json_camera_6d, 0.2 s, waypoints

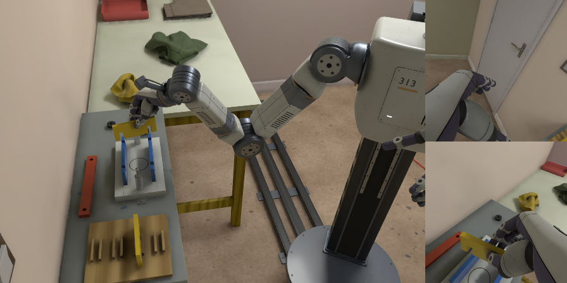R -212 -52 1064, -44 78 45, -46 -62 63, 4, tips 17 39 123, 22 60 124, 5 58 122, -10 40 66, -21 39 60. L 328 44 657, -83 45 33, -3 -62 78, 96, tips 15 12 123, 21 -106 124, 4 -106 125, -13 -107 122, -28 -104 102. Base. Camera 811, 1 -77 -64
{"right": {"position": [-0.212, -0.052, 1.064], "rotation": [-0.773, -0.068, -0.631, -0.461, -0.624, 0.631], "gripper": 0.004, "thumb": [0.017, 0.039, 0.123], "index": [0.022, 0.060, 0.124], "middle": [0.005, 0.058, 0.122], "ring": [-0.010, 0.040, 0.066], "little": [-0.021, 0.039, 0.060]}, "left": {"position": [0.328, 0.044, 0.657], "rotation": [-0.556, -0.638, -0.533, -0.033, -0.623, 0.781], "gripper": 0.096, "thumb": [0.015, 0.012, 0.123], "index": [0.021, -0.106, 0.124], "middle": [0.004, -0.106, 0.125], "ring": [-0.013, -0.107, 0.122], "little": [-0.028, -0.104, 0.102]}, "base": [0.000, 0.000, 0.000]}

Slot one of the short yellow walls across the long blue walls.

{"right": {"position": [-0.222, -0.055, 1.106], "rotation": [-0.834, -0.155, -0.529, -0.308, -0.664, 0.681], "gripper": 0.000, "thumb": [0.019, 0.056, 0.115], "index": [0.021, 0.050, 0.120], "middle": [0.004, 0.051, 0.119], "ring": [-0.010, 0.040, 0.066], "little": [-0.021, 0.039, 0.060]}, "left": {"position": [0.328, 0.044, 0.656], "rotation": [-0.556, -0.638, -0.533, -0.034, -0.624, 0.781], "gripper": 0.096, "thumb": [0.015, 0.012, 0.123], "index": [0.021, -0.106, 0.124], "middle": [0.004, -0.106, 0.125], "ring": [-0.013, -0.107, 0.122], "little": [-0.028, -0.104, 0.102]}, "base": [0.000, 0.000, 0.000]}
